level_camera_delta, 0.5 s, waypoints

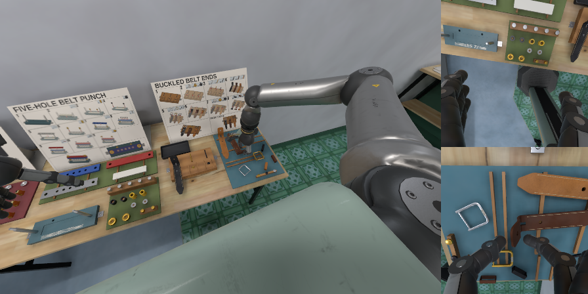R 117 623 438, 0 100 3, -38 -3 93, 24, tips 0 -21 145, 23 103 129, 0 20 146, -23 100 132. L -443 361 120, 0 100 0, 93 0 37, 126, tips 0 76 145, 23 -74 147, 0 -74 147, -23 -74 147. Base. Head -22 54. Camera 708, 0 81 59, 100 0 0

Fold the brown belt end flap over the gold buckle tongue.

R496532508500499500500t500500500i500499500m500500500r500503497 L499500500500500500500 B500501500 E501500
